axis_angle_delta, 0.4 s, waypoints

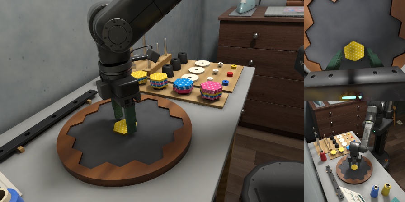R 684 197 36, 0 0 -100, -60 80 0, 64. Camera 556 608 334, 12 -85 -51, -99 -10 -7

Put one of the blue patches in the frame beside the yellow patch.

position: -3.4 -4.4 5.1; rotation: -0.01 0.01 1.00 6.4
